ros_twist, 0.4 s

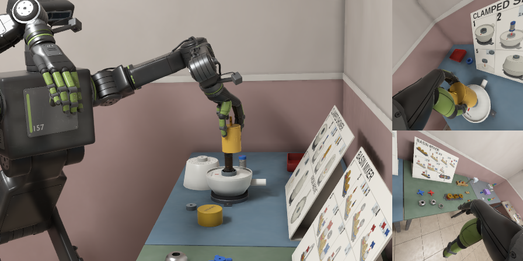R 519 -158 376, 0 0 -100, 100 0 0, 96, tips 15 -12 123, 21 106 124, 4 106 125, -13 107 122, -28 104 102. L 453 392 215, 0 0 -100, 22 -98 0, 48, tips 16 -16 124, 24 -79 125, 6 -79 125, -10 -43 56, -22 -42 51. Base. Camera 1690 -722 586, -76 61 -22, 63 78 -4

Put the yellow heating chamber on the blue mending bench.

right_twist: {linear: {x: 0.001, y: -0.002, z: -0.001}, angular: {x: 0.00, y: 0.00, z: 0.00}}
right_gripper: {position: 0.096}
right_thumb: {thumb_x: 0.000, thumb_y: 0.000, thumb_z: 0.000}
right_index: {index_x: 0.000, index_y: 0.000, index_z: 0.000}
right_middle: {middle_x: 0.000, middle_y: 0.000, middle_z: 0.000}
right_ring: {ring_x: 0.000, ring_y: 0.000, ring_z: 0.000}
right_little: {little_x: 0.000, little_y: 0.000, little_z: 0.000}
left_twist: {linear: {x: 0.203, y: -0.084, z: -0.083}, angular: {x: -0.02, y: 0.02, z: -1.04}}
left_gripper: {position: 0.033}
left_thumb: {thumb_x: -0.002, thumb_y: 0.013, thumb_z: 0.008}
left_index: {index_x: 0.000, index_y: -0.010, index_z: 0.003}
left_middle: {middle_x: -0.001, middle_y: -0.008, middle_z: 0.003}
left_ring: {ring_x: 0.000, ring_y: 0.000, ring_z: 0.000}
left_little: {little_x: 0.000, little_y: 0.000, little_z: 0.000}
cmd_vel: {linear: {x: 0.000, y: 0.000}, angular: {z: 0.000}}
